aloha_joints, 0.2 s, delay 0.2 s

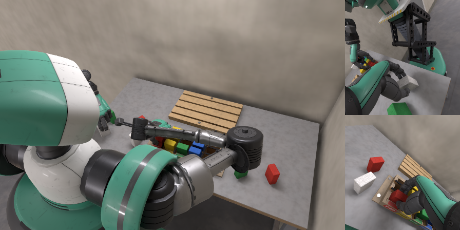R joints 76 33 -100 128 29 -91 100, 363 -16 74, 2 -1 -100, 100 0 2, 20, tips 15 30 124, 24 65 126, 7 65 126, -10 42 56, -22 42 51. L joints 64 71 -78 104 114 -81 -98, 345 259 67, 0 1 -100, 57 82 1, 32, tips 15 -23 125, 23 -71 126, 7 -70 125, -10 -40 66, -22 -39 60. Torso joints 322. Base. Camera -146 -391 882, 59 34 -73, 42 -90 -8
[1.119, 1.240, -1.362, 1.821, 1.993, -1.407, -1.716, 0.34, 0.015, -0.023, 0.125, 0.023, -0.071, 0.126, 0.007, -0.070, 0.125, -0.010, -0.040, 0.066, -0.022, -0.039, 0.060, 1.320, 0.570, -1.747, 2.238, 0.503, -1.589, 1.738, 0.21, 0.015, 0.030, 0.124, 0.024, 0.065, 0.126, 0.007, 0.065, 0.126, -0.010, 0.042, 0.056, -0.022, 0.042, 0.051, 0.322, 0.000, 0.000, 0.000]

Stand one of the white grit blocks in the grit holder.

[1.119, 1.239, -1.362, 1.820, 1.993, -1.406, -1.716, 0.30, 0.015, -0.027, 0.125, 0.023, -0.067, 0.126, 0.007, -0.067, 0.125, -0.010, -0.040, 0.066, -0.021, -0.039, 0.060, 1.318, 0.569, -1.748, 2.236, 0.501, -1.588, 1.738, 0.06, 0.016, 0.039, 0.122, 0.023, 0.059, 0.124, 0.006, 0.060, 0.123, -0.011, 0.042, 0.056, -0.021, 0.041, 0.051, 0.322, 0.000, 0.000, 0.000]
